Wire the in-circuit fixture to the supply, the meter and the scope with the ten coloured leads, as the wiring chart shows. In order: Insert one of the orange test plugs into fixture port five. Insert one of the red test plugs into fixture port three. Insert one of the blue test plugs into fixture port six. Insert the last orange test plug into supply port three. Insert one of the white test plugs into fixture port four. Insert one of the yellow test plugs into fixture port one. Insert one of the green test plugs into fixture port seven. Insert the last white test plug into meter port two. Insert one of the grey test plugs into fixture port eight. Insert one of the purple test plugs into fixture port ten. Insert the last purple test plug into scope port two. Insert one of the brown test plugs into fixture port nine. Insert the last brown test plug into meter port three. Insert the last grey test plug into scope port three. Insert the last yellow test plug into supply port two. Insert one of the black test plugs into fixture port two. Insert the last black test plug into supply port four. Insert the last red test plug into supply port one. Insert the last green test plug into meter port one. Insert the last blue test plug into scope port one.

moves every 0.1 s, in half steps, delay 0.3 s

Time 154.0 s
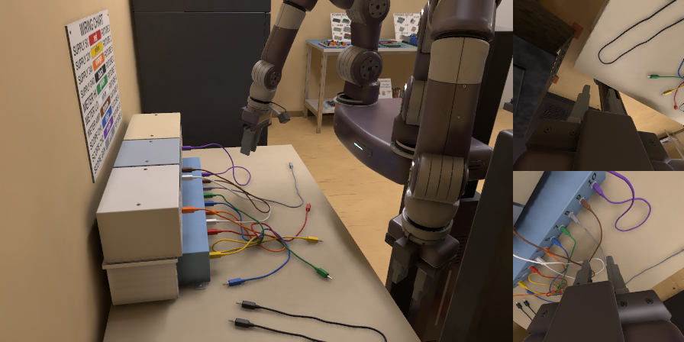C525 R491613530479598503545507589030e534496538 L562615387507598519443488582032e569498409

R558532596502546493500e506514538
R558532596503546495500e513520540 Le499500498
R558530596503546497500e514520544
R558528594505548496500
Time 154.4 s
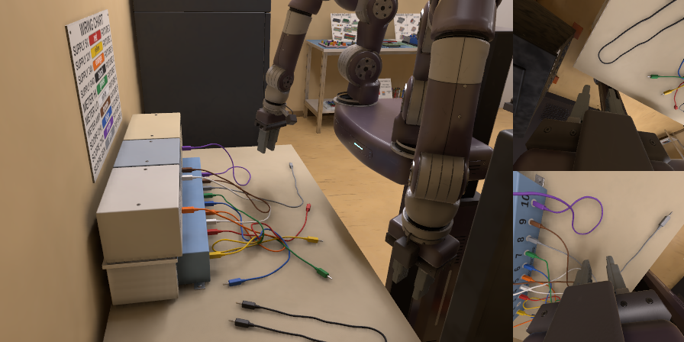C525 R506621552487599508576505565030e538499548 L562615387507598519443488582032e569499409

R558530594505548496500
R555532592505546496500e516530543
R549536580505540496500e511536538 Le498498494
R539540564508530498500e512542528 Le498496492
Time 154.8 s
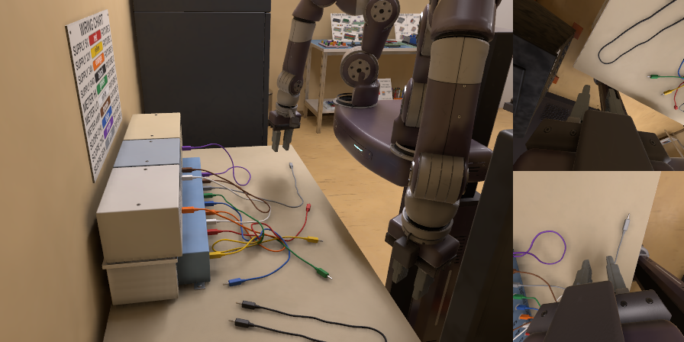C525 R518628571493599512594502535030e541504558 L562615388507598519443488582032e569498409

R525542545506520498500
R515538525504512499500
R508528512
R502518506502502501500e496518501
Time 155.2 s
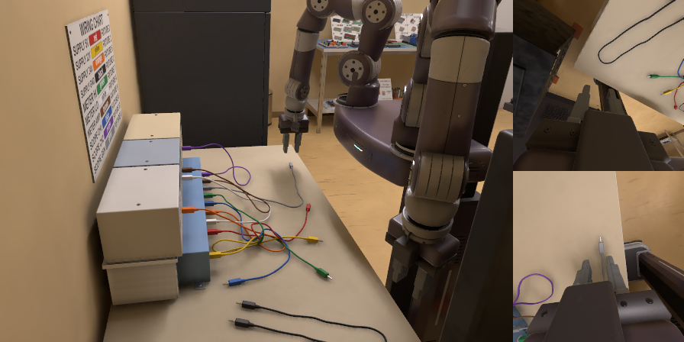C525 R526636584498599516599500513030e542513566 L562615388507598519443488582032e569498408

R501510502
hold
R500500500
hold
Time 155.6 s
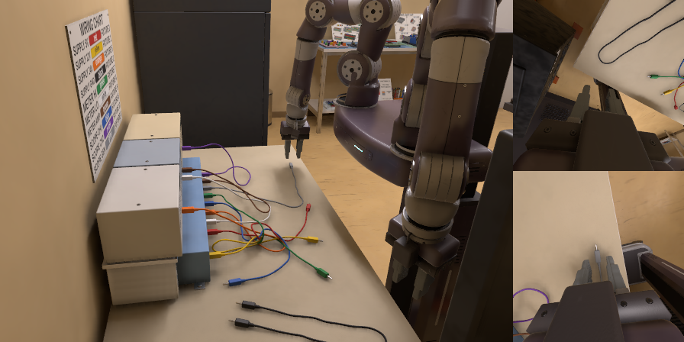C525 R527641586498599517599500510030e542517567 L562615388507598519443488582032e569498408

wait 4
R498500501
hold
hold
hold
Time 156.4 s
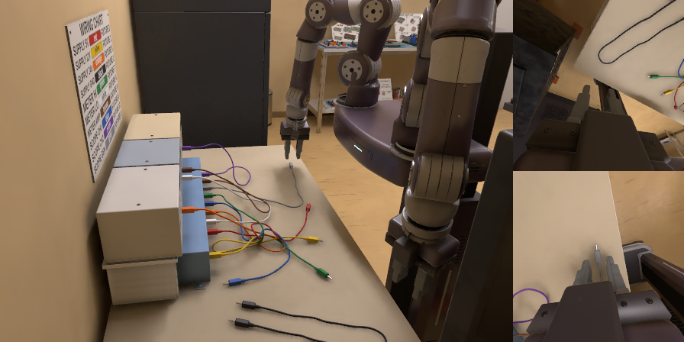C525 R527641586498599517599500510030e542517567 L562615388507598519443488582032e569498408

R499518504500504500500e486516508 Le499500498
R497534505502508499500e475530515 Le499500496
R497534505e475530513
R499526502e484522511 Le500500500
R501518502e490518507
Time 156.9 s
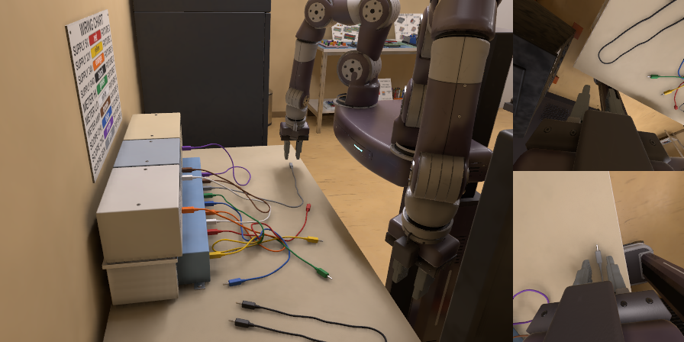C525 R527644586499598517600500508030e539521568 L563615388507598519443488582032e569498408

R502514499e495512504 Le499500498
R500510500e495510504
R501506502
R501504502
